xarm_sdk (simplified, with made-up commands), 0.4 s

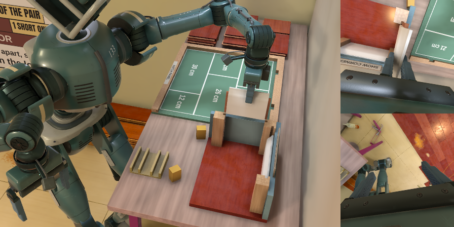R 342 -370 239, 0 0 -100, 0 -100 0, 110. L 483 284 224, 0 -1 -100, -43 90 0, 17. Base. Camera 958 -643 1012, -50 58 -65, 76 65 0
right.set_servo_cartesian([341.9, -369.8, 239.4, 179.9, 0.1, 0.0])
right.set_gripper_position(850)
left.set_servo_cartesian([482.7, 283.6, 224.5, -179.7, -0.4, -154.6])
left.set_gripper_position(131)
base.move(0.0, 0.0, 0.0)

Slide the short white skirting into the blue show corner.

right.set_servo_cartesian([341.7, -369.9, 239.3, 179.9, 0.1, 0.0])
left.set_servo_cartesian([483.6, 282.8, 215.4, -179.1, -0.7, -154.6])
left.set_gripper_position(3)
base.move(0.0, -0.1, 0.0)
